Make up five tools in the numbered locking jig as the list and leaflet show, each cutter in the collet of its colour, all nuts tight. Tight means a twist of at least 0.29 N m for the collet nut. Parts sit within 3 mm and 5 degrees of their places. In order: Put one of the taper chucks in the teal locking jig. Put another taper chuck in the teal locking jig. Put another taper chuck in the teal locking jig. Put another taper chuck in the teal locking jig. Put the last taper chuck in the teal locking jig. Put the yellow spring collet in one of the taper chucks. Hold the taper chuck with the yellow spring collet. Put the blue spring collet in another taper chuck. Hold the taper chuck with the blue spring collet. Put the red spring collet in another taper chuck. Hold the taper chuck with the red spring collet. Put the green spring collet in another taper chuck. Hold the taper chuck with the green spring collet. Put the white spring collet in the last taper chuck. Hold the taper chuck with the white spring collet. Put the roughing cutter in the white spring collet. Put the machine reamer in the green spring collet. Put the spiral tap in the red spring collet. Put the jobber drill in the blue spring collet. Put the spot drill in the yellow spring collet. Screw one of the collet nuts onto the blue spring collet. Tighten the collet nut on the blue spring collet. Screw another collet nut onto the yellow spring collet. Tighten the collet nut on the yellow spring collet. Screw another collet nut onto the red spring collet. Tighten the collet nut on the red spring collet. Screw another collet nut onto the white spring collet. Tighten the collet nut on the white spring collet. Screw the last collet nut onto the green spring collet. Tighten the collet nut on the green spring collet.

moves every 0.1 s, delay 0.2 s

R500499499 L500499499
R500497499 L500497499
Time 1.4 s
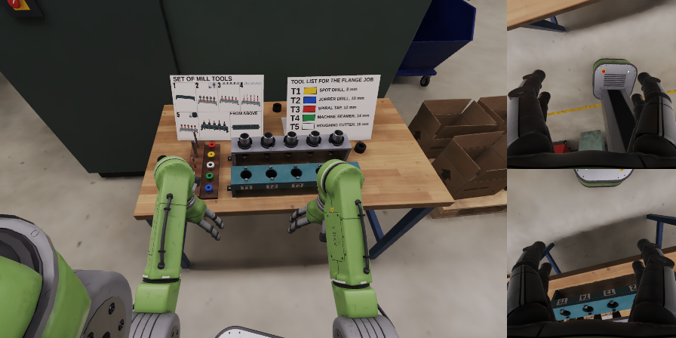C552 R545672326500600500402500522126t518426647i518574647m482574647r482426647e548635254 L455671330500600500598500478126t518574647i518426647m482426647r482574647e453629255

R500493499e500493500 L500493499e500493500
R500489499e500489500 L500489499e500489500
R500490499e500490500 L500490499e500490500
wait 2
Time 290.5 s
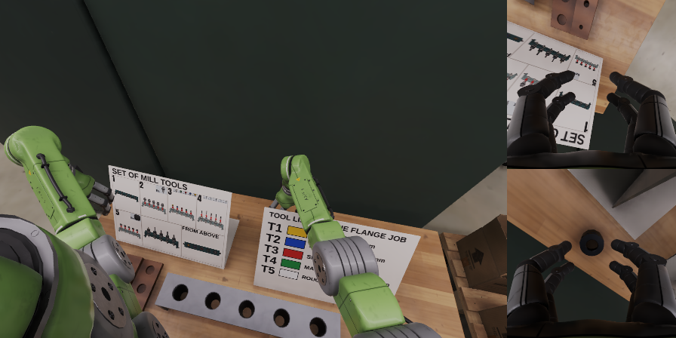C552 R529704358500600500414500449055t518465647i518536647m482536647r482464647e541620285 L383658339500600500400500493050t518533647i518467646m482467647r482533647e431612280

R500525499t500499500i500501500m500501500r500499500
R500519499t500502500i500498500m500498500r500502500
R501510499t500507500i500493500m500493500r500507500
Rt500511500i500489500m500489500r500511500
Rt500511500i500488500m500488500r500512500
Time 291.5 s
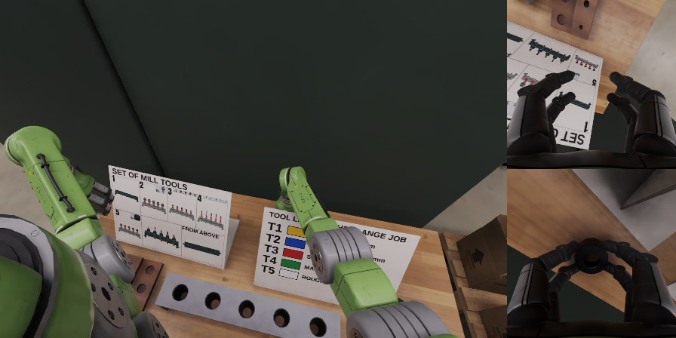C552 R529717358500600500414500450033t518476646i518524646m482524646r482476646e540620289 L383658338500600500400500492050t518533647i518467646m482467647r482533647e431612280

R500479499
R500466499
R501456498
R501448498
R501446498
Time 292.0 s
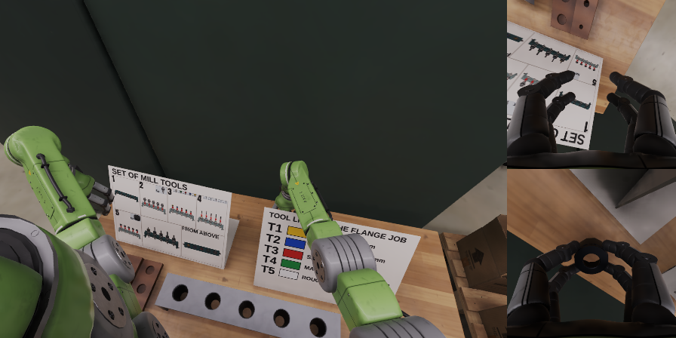C552 R529707358500600501414500450030t519477645i518523646m482523646r482477646e541620286 L383658338500600499400500493050t518533647i518467646m482467647r482533647e431612279

R500445500
R500445500
R500445499
R501445499
R501445498e500472504
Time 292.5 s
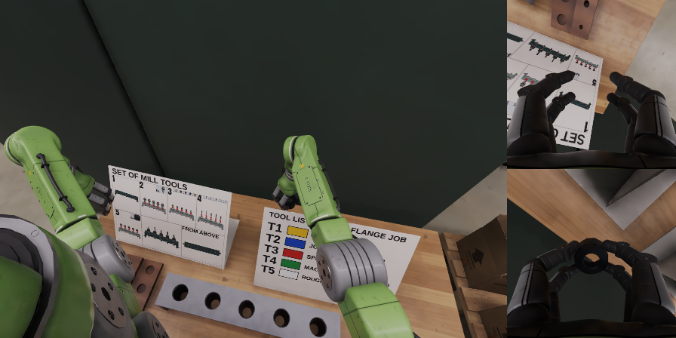C552 R529680358500600501414501450030t519477645i518523646m482523646r482477646e541615281 L383658339500600499400500493050t518533647i518467646m482467647r482533647e431612280

R501445499
R501447499
R501451499
R500461499
R500474499
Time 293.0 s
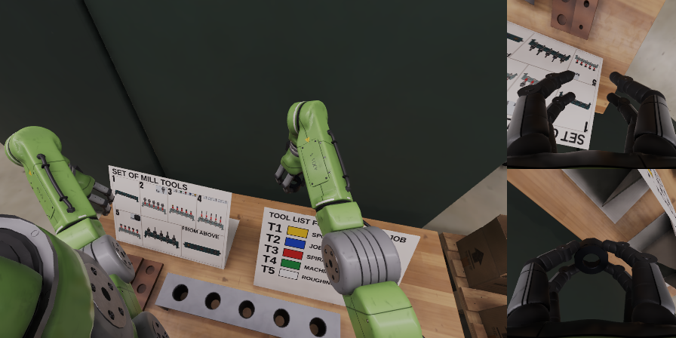C552 R529653358500600501414500450030t519477645i518523646m482523646r482477646e541603282 L383658338500600499400500493050t518533647i518467646m482467647r482533647e431612280

R501486499
hold
R501498498
hold
hold
hold
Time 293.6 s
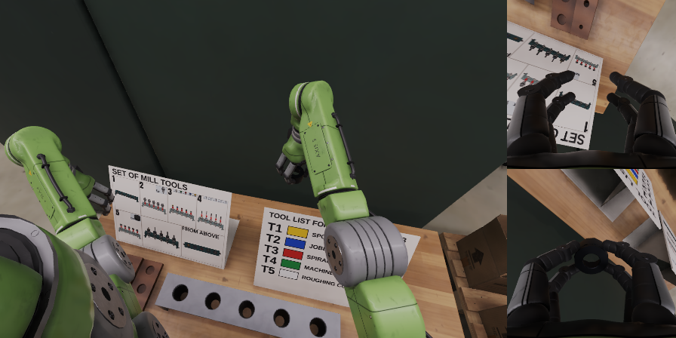C552 R529644358500600500414500450030t519477645i518522646m482523646r482477646e541596283 L383658338500600499400500493050t518533647i518467646m482467647r482533647e431612280

B497500500
B489499500
B477497500
B464496500
B452495500
B442494500
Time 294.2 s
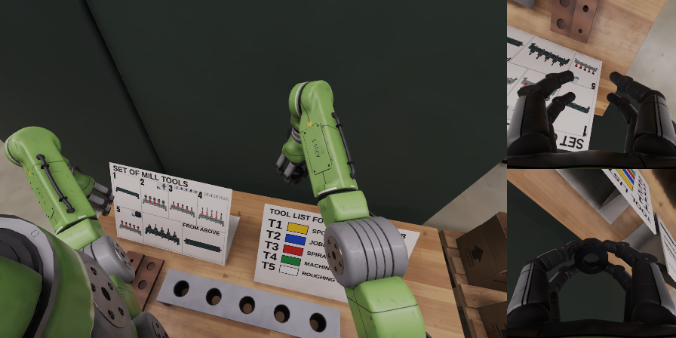C552 R529645357500600499414500450030t519477645i518522646m482523646r482477646e541596281 L383659337500600499400500493050t518533647i518467646m482467647r482533647e431612278

B436493500
B433492499
B432492499
B434493500
B437494500
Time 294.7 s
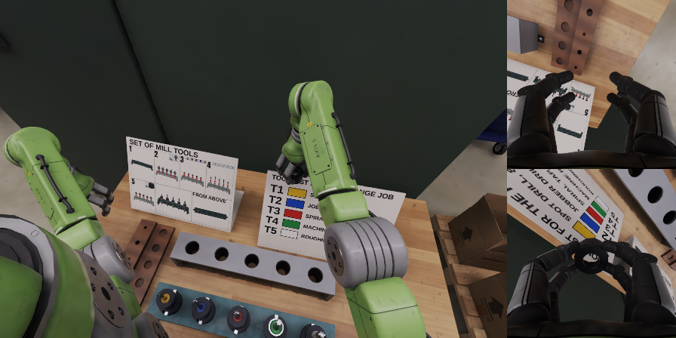C552 R529644358500600500414500450030t519477645i518522646m482523646r482477646e542596287 L383658338500600500400500492050t518533647i518467646m482467647r482533647e431612284

B444494500
B453495500
B464496500
B476497500
B489498500
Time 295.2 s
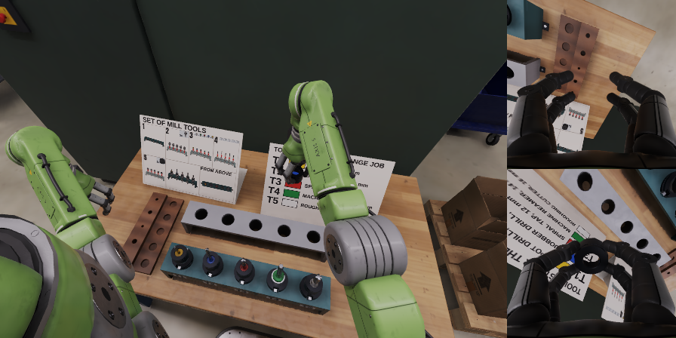C552 R529644359500600500414500450030t519477645i518522646m482523646r482477646e542596287 L383658340500600500400500492050t518533647i518467646m482467647r482533647e431612284

hold
hold
hold
hold
hold
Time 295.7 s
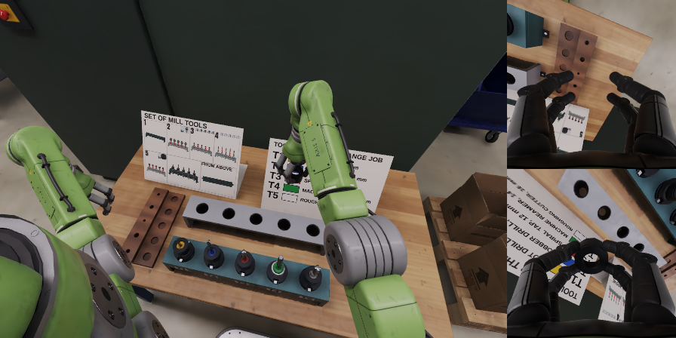C552 R529644358500600500414500450030t519477645i518522646m482523646r482477646e541596282 L383659339500600499400500493050t518533647i518467646m482467647r482533647e430612279

Rt499520492i501470486m501470486r501530486
Ri501470486m501470486r501530486
Ri501470486m501470486r501530486
Ri501471487m501470486r501530486
Ri501471487m501470486r501530486
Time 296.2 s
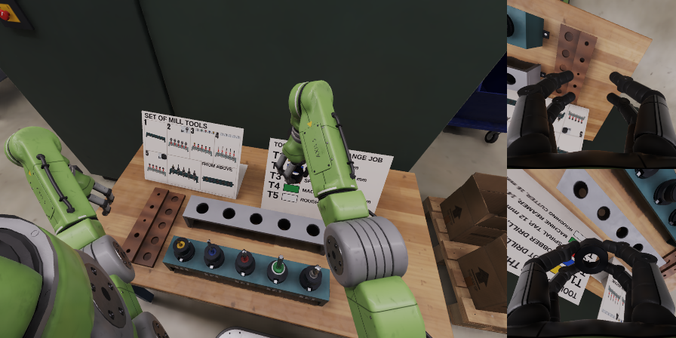C552 R529644358500600500414500449030t519477645i518522645m482523645r482477645e541596284 L383658339500600500400500492050t518533647i518467646m482467647r482533647e431612280

R500497497500496500500i501471487m501470487r501530487
R499496492500489500500i501471487m501470487r501530487
R499498487500479500500i501471487m501470487r501530487
R498501482500469500500i501471487m501470486r501530486
R497503478500463500500i501471487m501470486r501530486
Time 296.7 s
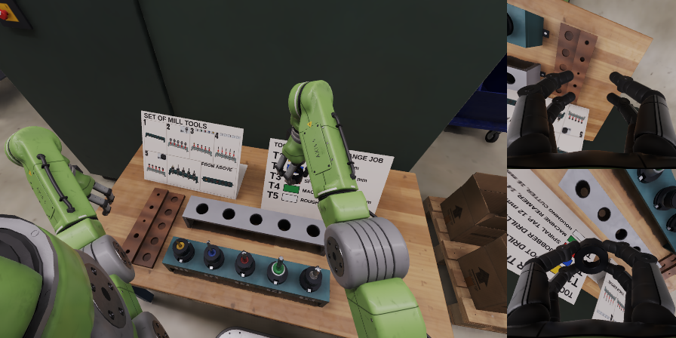C552 R529644357500600500419500441030t519477645i518522645m482523646r482477645e541596282 L383658338500600499400500493050t518533647i518467646m482467647r482533647e431612279

R495504475500460500500i501471487m501470486r501530486e500510480 Le499499501
R494504471499460500500i501471487m501470487r501530487
R494504469499460500500i502471487m502470487r501530487
R494504468499460500500i502471487m502470486r502530486
R494505467499460500500i502471487m502470486r502530486
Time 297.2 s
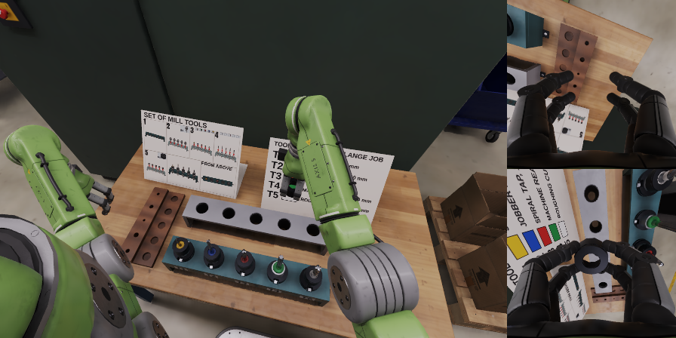C552 R526645345500600500473500404030t519477645i518522645m482523646r482477645e541598272 L383658338500600499400500493050t518533647i518467646m482467647r482533647e431611280

R494505467500460500500i502471487m502470486r502530486
R494505467500459500500i502471487m502470487r502530487
R494505468499459500500i502471487m502470487r502530487
R494505468499460500500i502471487m502470486r502530486
R494506468499460500500i502471487m502470486r502530486
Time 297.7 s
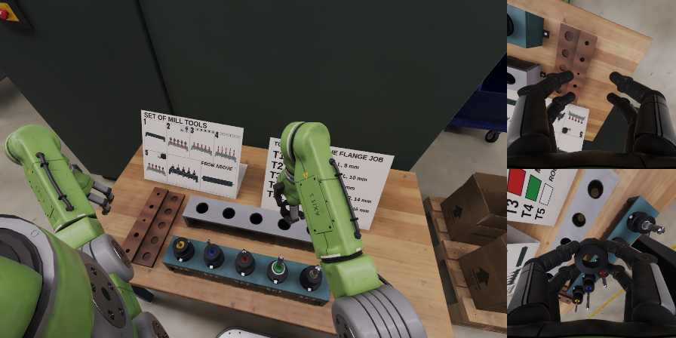C552 R523648329500600501543501410030t519477645i518522645m482523646r482477645e542605258 L383658339500600499400500493050t518533647i518467646m482467647r482533647e431611280

R494505467499460500500i502471487m502470486r502530486
R494505468499460500500i502471487m502470487r502530487
R494505469499460500500i502471487m502470487r502530487
R494505472499460500500i502471487m502470486r502530486
R496503476499460500500i502471487m502470486r502530486
